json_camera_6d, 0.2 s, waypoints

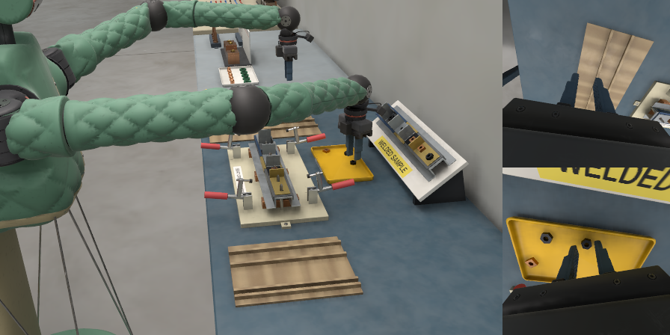R 319 -42 1712, 4 90 43, 47 36 -81, 29. L 139 -340 2040, 4 90 42, 11 42 -90, 26. Base. Camera 748, -4 -90 -43
{"right": {"position": [0.319, -0.042, 1.712], "rotation": [0.882, -0.231, 0.410, 0.469, 0.360, -0.806], "gripper": 0.029}, "left": {"position": [0.139, -0.340, 2.040], "rotation": [0.993, -0.085, 0.084, 0.112, 0.418, -0.902], "gripper": 0.026}, "base": [0.000, 0.000, 0.000]}

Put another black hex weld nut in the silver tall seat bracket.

{"right": {"position": [0.319, -0.026, 1.720], "rotation": [0.882, -0.230, 0.411, 0.470, 0.360, -0.806], "gripper": 0.029}, "left": {"position": [0.140, -0.340, 2.041], "rotation": [0.993, -0.084, 0.084, 0.112, 0.417, -0.902], "gripper": 0.026}, "base": [0.000, 0.000, 0.000]}
